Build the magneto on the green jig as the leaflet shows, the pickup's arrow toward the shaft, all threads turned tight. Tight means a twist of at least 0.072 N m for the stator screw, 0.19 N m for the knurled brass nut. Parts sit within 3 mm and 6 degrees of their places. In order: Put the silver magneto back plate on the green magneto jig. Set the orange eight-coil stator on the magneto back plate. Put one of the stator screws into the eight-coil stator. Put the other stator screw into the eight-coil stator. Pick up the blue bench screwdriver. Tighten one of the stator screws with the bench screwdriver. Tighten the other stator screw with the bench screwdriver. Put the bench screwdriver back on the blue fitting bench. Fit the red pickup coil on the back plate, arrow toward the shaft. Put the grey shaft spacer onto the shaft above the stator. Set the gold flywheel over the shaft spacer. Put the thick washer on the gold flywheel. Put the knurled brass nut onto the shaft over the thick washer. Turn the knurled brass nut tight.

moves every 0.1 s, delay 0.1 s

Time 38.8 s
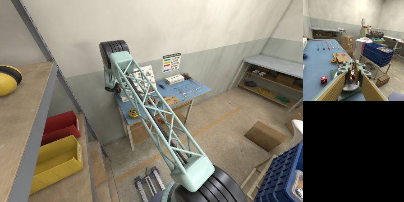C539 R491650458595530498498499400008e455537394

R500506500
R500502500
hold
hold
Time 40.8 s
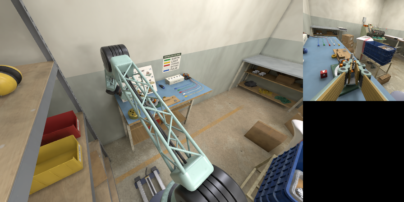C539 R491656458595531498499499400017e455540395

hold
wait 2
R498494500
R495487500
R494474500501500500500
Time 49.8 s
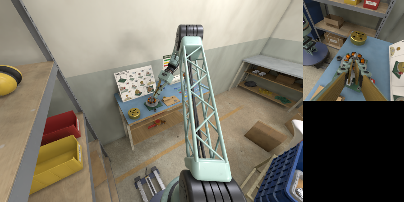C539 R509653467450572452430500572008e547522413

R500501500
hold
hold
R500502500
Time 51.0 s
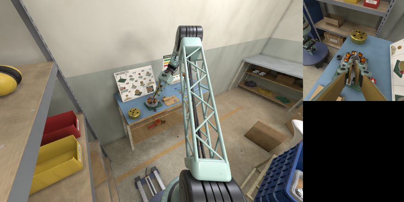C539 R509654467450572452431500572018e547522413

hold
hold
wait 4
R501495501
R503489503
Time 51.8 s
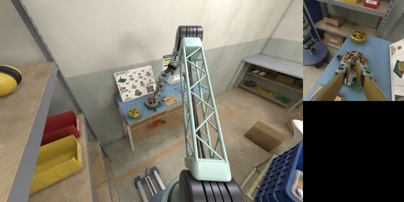C539 R509654467450572452431500572016e547522413

R506482508500502500500
R508479512500506500500
R511484520500514501500
R513492528500521502534
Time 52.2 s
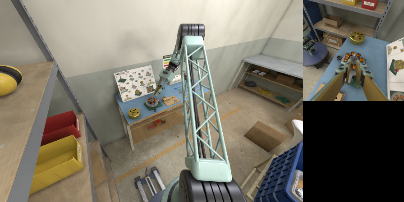C539 R512647471448572455435500576016e551519411

R517502537500528503500
R518509541501533503500
R519513543501536503500
R519513543502536503500
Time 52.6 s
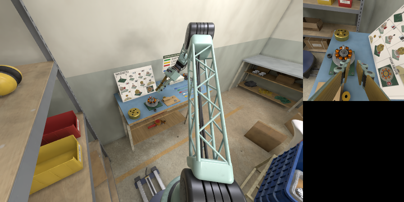C539 R519648486432571479470499595037e563518409

R519513543502536502500
R519512543502537502500
R519513544502537502500
R520513543502537501500
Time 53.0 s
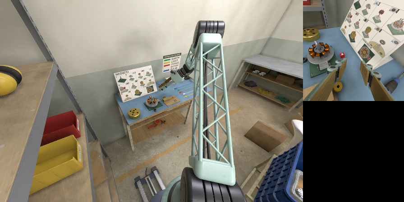C539 R527654507428567519525499597050e570516407

R521513543502537501500
R520513542502536501500
R519513540501534500500
R517512535501531500500
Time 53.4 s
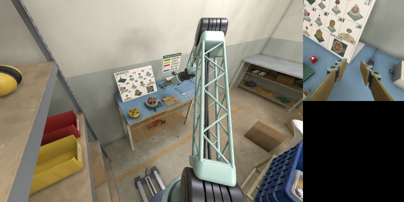C539 R534658522441565548563500577050e568514406

R513508526501525499500
R509506517501517499500
R504503508501509499500
hold
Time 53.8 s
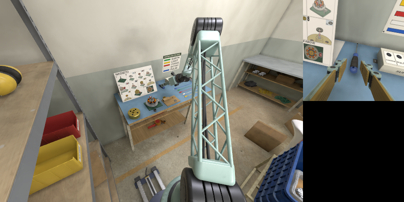C539 R539661532456564563583501556050e563514407

hold
hold
R497506503
R494513506
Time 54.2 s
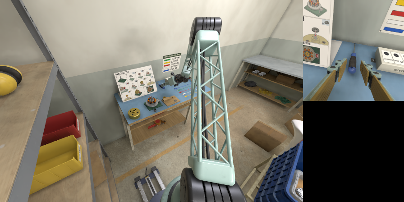C539 R539662533458564564584500554050e563514407

R492520509
R492521510
R493517509
R496511506
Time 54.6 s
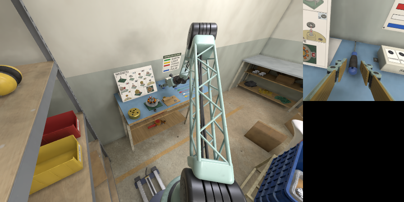C539 R536670536458564564584500555050e561522411

R499505503
hold
hold
R500500499500500500460
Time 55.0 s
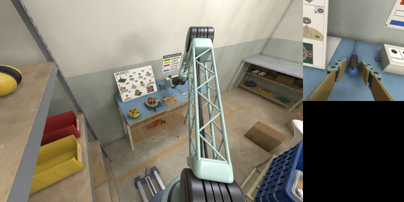C539 R535671537458564564584500554050e561523412

R500500500500500500460
R500500500500500500460
R500500500500500500460
hold
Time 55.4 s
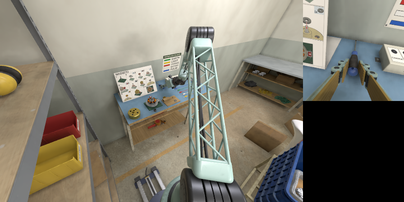C539 R535671537458564564584500554032e561523412

hold
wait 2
R501497498
R503492495
R507485489
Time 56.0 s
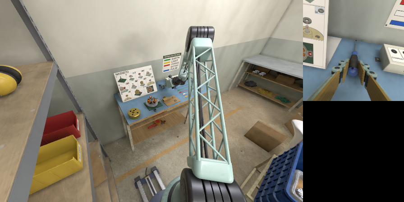C539 R536669536458564565584500554032e561521411

R511479483
R516473476
R519468471
R522466466
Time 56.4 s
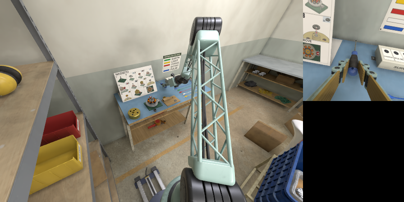C539 R543658525459564565584499554032e564510404

R523467464499498500500
R521467464500496499500
R517468465501493497500
R509470469505488494500
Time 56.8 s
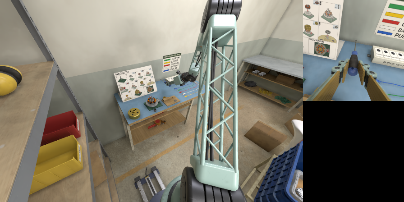C539 R551644511457563565581495559032e570495392

R502471473508482490500
R494473478512475486500
R487474481515470484500
R484475484518467483500
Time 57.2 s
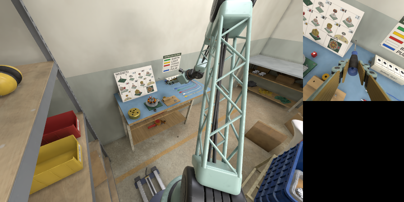C539 R548633501449562560552467579032e572486384

R483475484520466483500
R482475484521466483500
R482475484521466484500
R482476484522466484500
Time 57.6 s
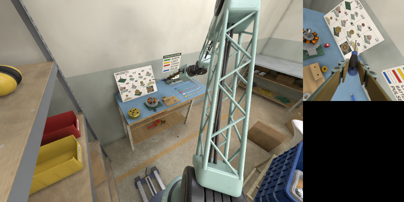C539 R542624496439560552507439579032e573482380

R482476484522466485500
R482475484523466486500
R482476484523466486500
R482477484523466487500
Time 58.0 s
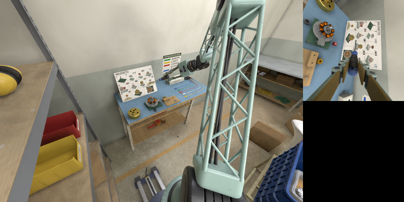C539 R535614489431560540459422547032e571478376

R482477485523466487500
R483476485524466488500
R483476485524466489500
R483477485523466490500
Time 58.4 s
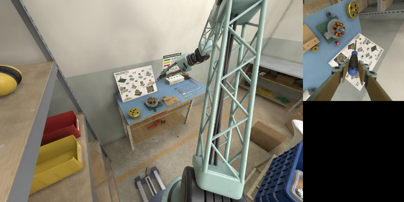C539 R528604482426562526434425493032e567474373

R483477485523465490500
R483477484523465491500
R484477485523465492500
R484478485522465492500
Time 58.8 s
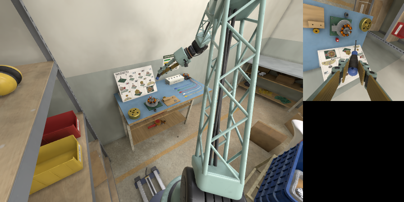C539 R521594476427567511442447438032e562471371

R483478485521464493500
R483477485521464493500
R484478485520464494500
R484480485519465495500
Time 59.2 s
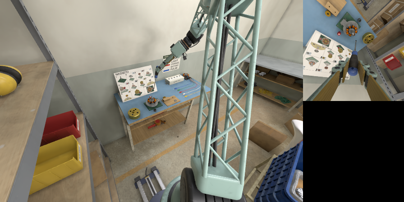C539 R514584468434575495485480403032e555468368

R486485487517467495500
R488496490513473496500
R490508492510479498500
R494524495506487499500
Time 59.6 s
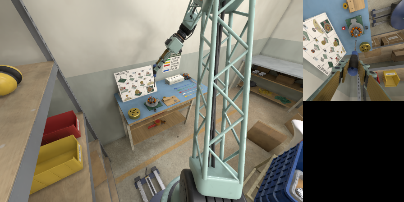C539 R509583465441580487519498402032e549467368

R497534497503493500500
R499540499
R501541500
R501538500
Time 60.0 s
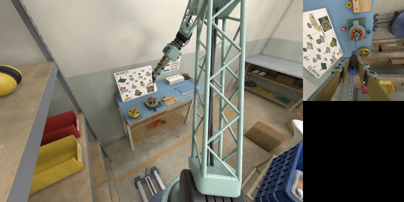C539 R509600464441580485525500403032e549472374

R500534500
R500527500
R500520500501500499500
R500514500
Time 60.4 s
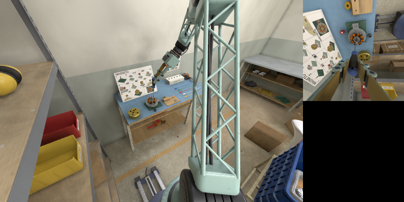C539 R508610464442580485525500403032e549477379

R500509500
hold
hold
hold
